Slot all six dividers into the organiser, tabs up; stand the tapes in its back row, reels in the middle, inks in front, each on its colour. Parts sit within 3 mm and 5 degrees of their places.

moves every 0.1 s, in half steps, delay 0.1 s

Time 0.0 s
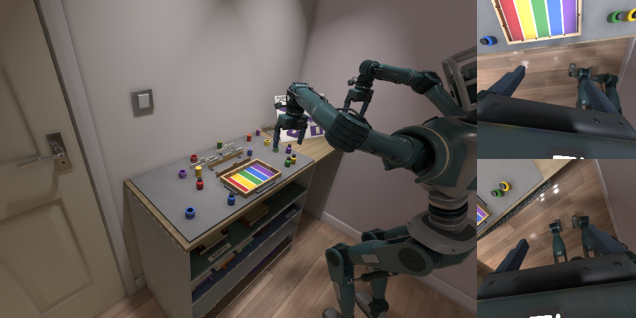C531 R642584506500600500590500544110e716540518 L559602457499600500590501543110e576553384

hold
B501501501
B502503504
B504507509
B506511514
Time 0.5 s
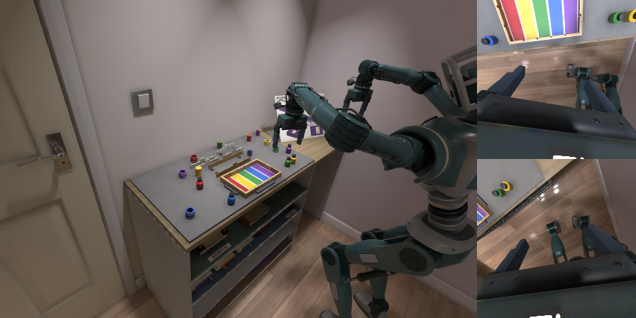C531 R640584506500600500589500546110e713540518 L557602455499600500590501545110e575553382

B509514518
B511518522
B513521526
B514523530
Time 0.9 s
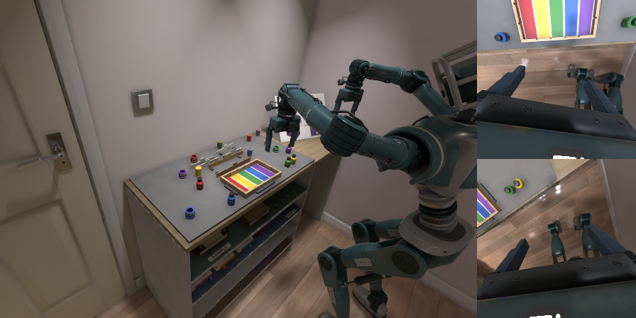C531 R626584502500600500586500551110e698540519 L547602446499600500586501550110e569553375

B515526534
B516529537
B518532540
B520534543
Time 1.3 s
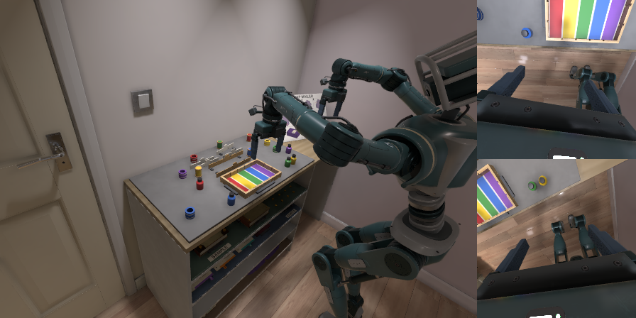C531 R606584495500600500581500559110e681540519 L533602432499600500581501558110e563553365

B521536545
B521537547
B522538548
B522539549
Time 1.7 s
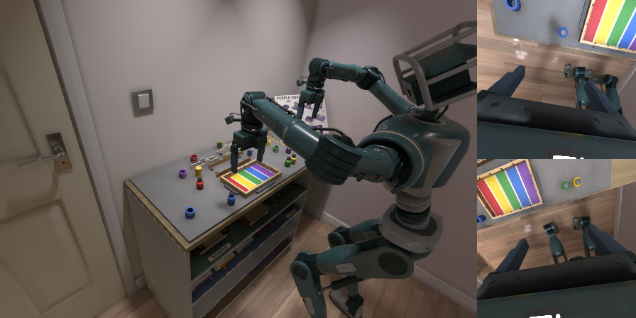C531 R579584482500600500572500570110e650540516 L515602409499600500572501569110e554553347

B522540550
B522539550
B523540551
B523540549
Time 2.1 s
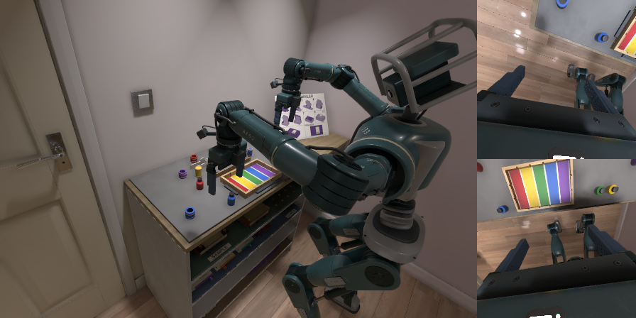C531 R551584463500600500560500580110e616540508 L499602382499600500561501579110e547553326

B522539548
B521538548
B520536546
B520534544
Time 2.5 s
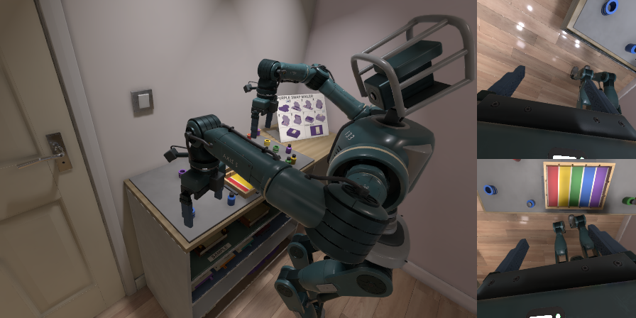C531 R527584441500600500548500588110e585540495 L488602353500600500549501587110e543553305

B519532540
B518530538
B516527535
B514525532
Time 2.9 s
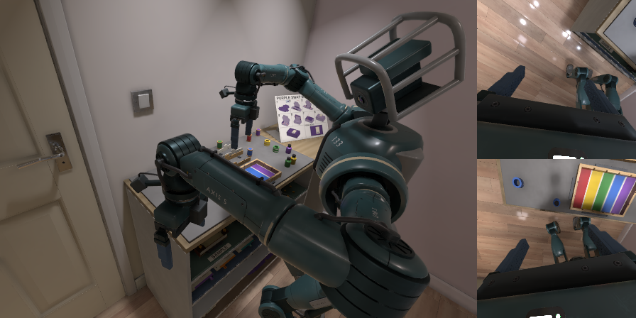C531 R510584420500600500537500593110e560540480 L481602328500600500538501593110e543553287

B513522528
B512519524
B510516520
B507513516
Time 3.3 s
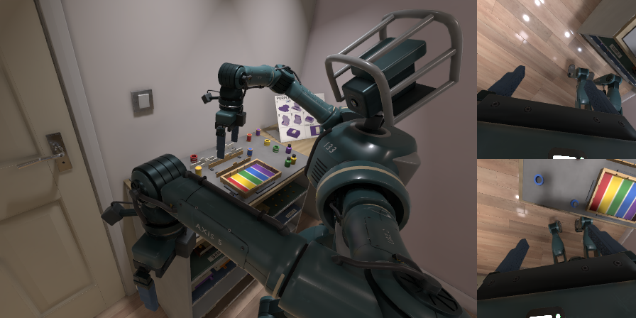C531 R499584404500600500528500596110e541540466 L479602309500600499529501596110e544553272

B505509511
B503505507
hold
hold
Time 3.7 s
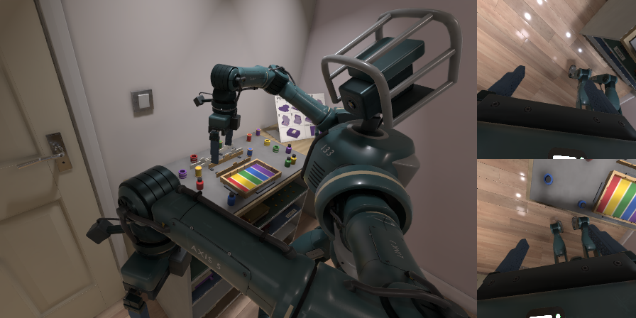C531 R497584399500600500526500597110e537540463 L479602304500600499527501596110e545553269

R501500501500500500460
R501500504500502500460
R501500510500506500460
R503500524500516500460
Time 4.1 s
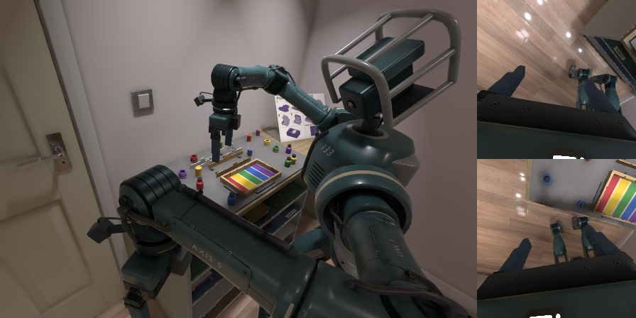C531 R497584400500600500527500596095e538540463 L479602305500600499527501596110e545553269

R505500541500526500460
R507500553500534500460
R508500560500538500460
R508500563500540500460
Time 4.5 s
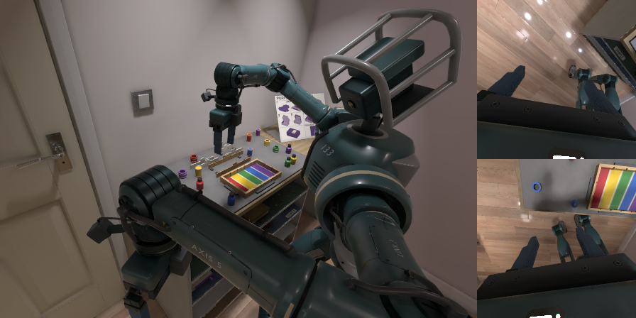C531 R498584410500600500547500588065e540539470 L479602305500600499527501596110e545553269

R507500561500540500460
R508500563500540500466
R508500563501538499500e532494544
R510500561501538499500e532492541
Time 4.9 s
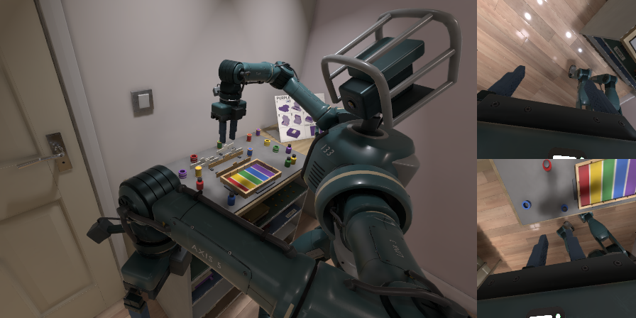C531 R500584423499600500571500570029e546539481 L479602305500600499527501596110e545553269

R510498561500540500500e532496541
R508500563500540500500e532500541
R508502563499538499500e531502537
R507502561500538500500
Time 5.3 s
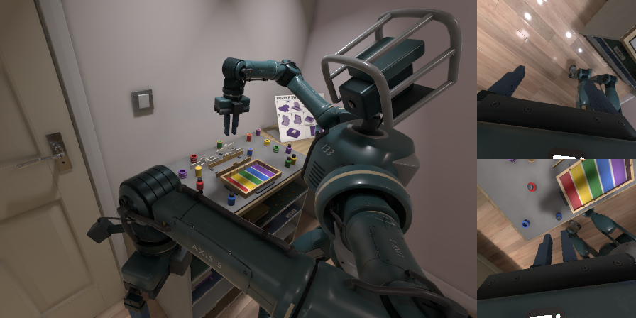C531 R502584437500600500589500546017e553538491 L479602305500600499527501596110e545553269

R508510563500540500500
R508532560501538499500
R508556563501538499500
R508572563500540500500
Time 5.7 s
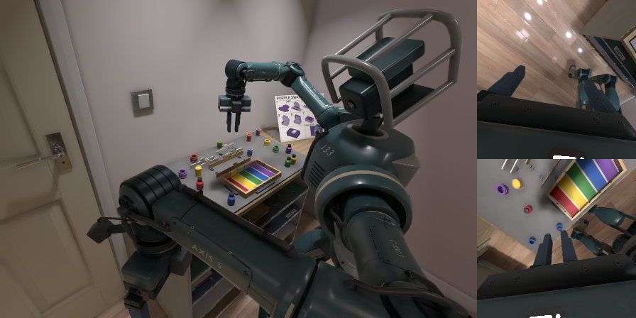C531 R503589450500600500598500519017e559540499 L479602305500600499527501596110e545553269

R508578563500540500500
R508582563500540500500e527532535
R507580561500538500500e528530531
R508578560500538500500e525532528
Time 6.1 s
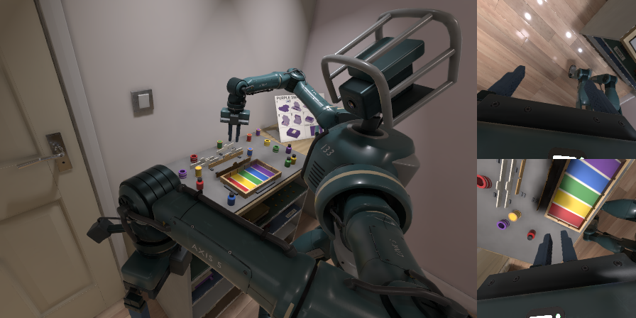C531 R505606464500600500599500489017e566548508 L479602305500600499527501596110e545553269

R510580561500540500500
R508580563500540500500
R508582563501538499500
R508580560501538499500
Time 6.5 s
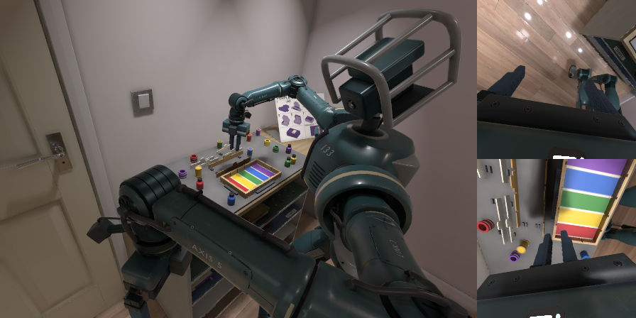C531 R507624478500600499591500460017e571556514 L479602305500600499527501596110e545553269

R507578558500538500500
R506572551501532501500
R505560541501524501500e510516508
R504540526500516500500e503508503
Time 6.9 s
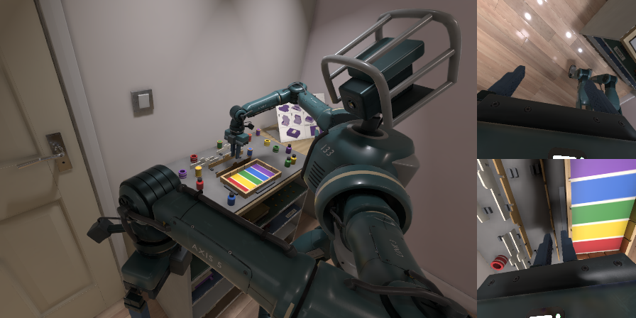C531 R508640490500600500578500438017e575563518 L479602305500600499527501596110e545553269

R502520511500508500500e501504501
R501508504e501504501
hold
hold
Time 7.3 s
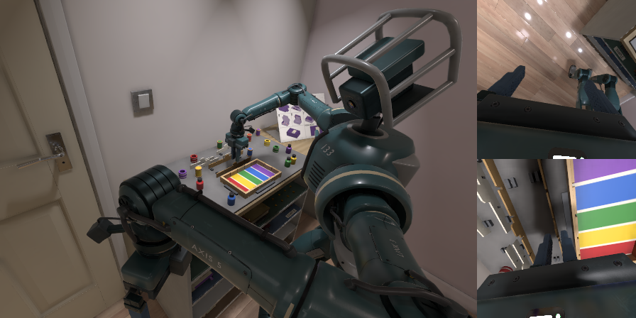C531 R509644492500600500575500433017e575565518 L479602305500600499527501596110e545553269

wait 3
R499498499
R499498499500502500500
hold
hold
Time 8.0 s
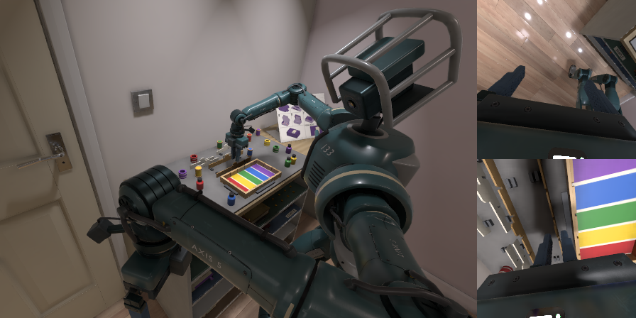C531 R509644492500600500574500433017e575565518 L479602305500600499527501596110e545553269

R500510500
R500522500
R500532500
R500536500
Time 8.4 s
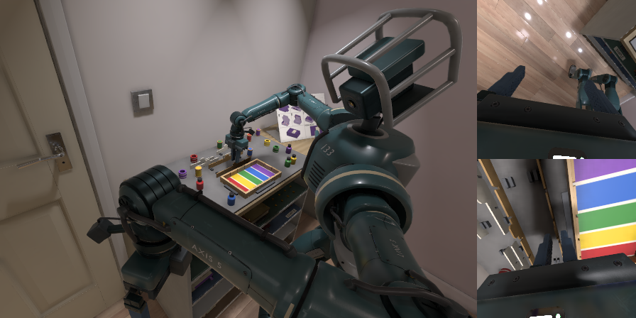C531 R508647492500600500574500433017e575566518 L479602305500600499527501596110e545553269

R500528500
R500516500
hold
hold
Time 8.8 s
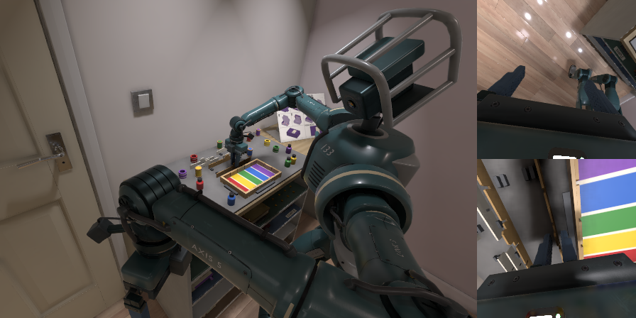C531 R508652492500600500574500433017e573568518 L479602305500600499527501596110e545553269

R500500500500500500483
hold
hold
hold
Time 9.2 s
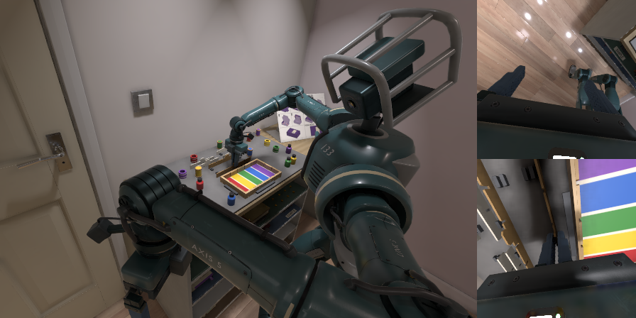C531 R508652492500600500574500433003e573568518 L479602305500600499527501596110e545553269

hold
hold
R500488500
R500472500
R504448496
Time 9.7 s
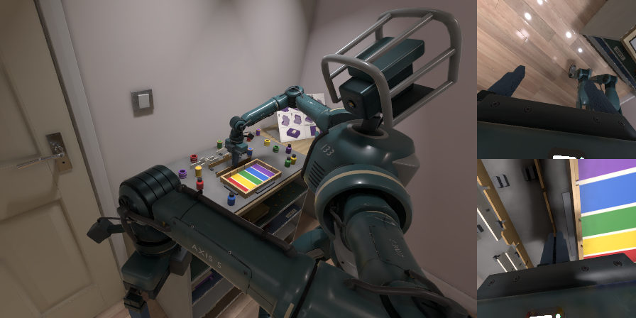C531 R508651492500600500574500433002e573568518 L479602305500600499527501596110e545553269

R511430488
R528442472
R548466454501502499500
R563484438e522486504
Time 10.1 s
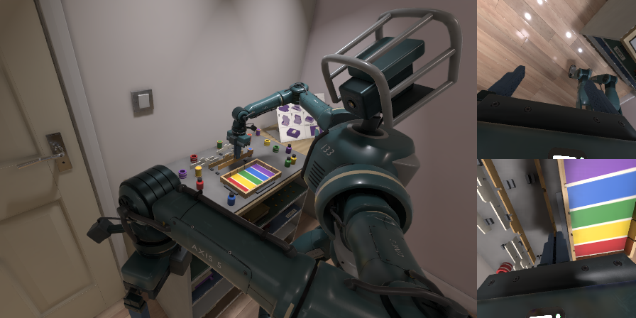C531 R512639489500600500574500433002e578564519 L479602305500600499527501596110e545553269

R573494429501502499500e518488502
R571500430501502499500e513494502
R565506438500502497500e507496502
R548518454500502497500
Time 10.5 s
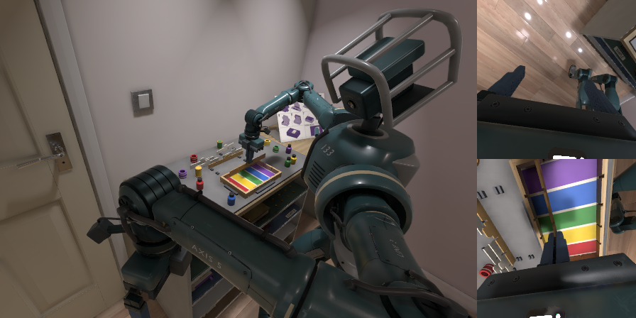C531 R526637475500600502573501432002e582561520 L479602305500600499527501596110e545553269

R530530470
R515528487
R504520496e497516503
Re500514503
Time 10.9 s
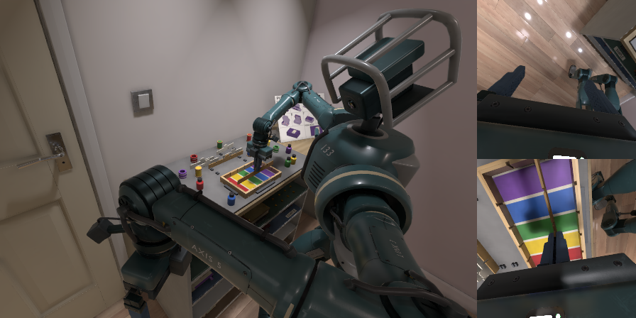C531 R534642468501600502572500431002e581562520 L479602305500600499527501596110e545553269

hold
R500500500
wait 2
R500502500
R500504500
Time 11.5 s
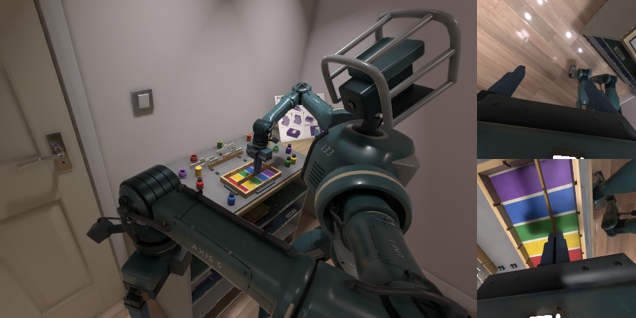C531 R534643468501600502572500431002e581564520 L479602305500600499527501596110e545553269

R500508500
R500508500
R500508500
R499506499
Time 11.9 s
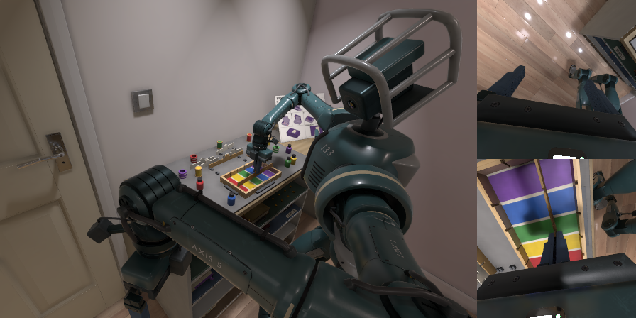C531 R534645468501600502572500431002e580565520 L479602305500600499527501596110e545553269

R497506500
R499508501
R500510500499500501500
R500512500497500503500
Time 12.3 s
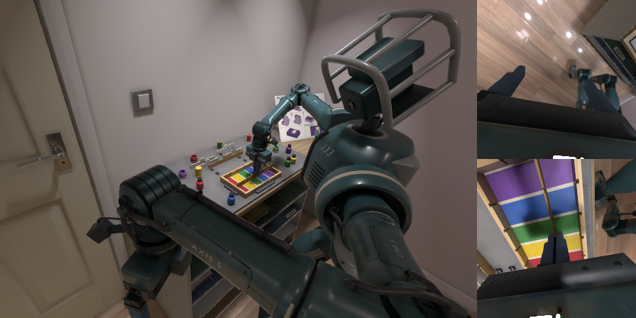C531 R534646468501600502572500431002e580565520 L479602305500600499527501596110e545553269

R501512501
R501510501499500501500
R500510500
R500510500
